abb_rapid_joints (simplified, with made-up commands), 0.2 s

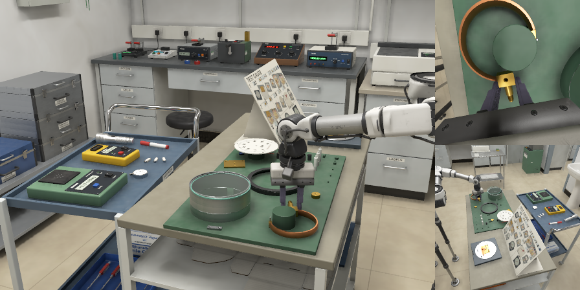R joints -97 106 98 119 80 76 -127, 571 269 31, -1 0 -100, 95 31 -1, 31. Torso joints 616. Base. Camera 342 1399 632, 34 -87 -35, -93 -36 -2
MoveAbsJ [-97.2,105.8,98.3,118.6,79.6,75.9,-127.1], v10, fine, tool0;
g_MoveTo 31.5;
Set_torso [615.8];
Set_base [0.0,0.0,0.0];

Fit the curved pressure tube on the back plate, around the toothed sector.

MoveAbsJ [-97.8,107.7,95.6,118.5,76.9,77.6,-126.4], v150, fine, tool0;
g_MoveTo 0.0;
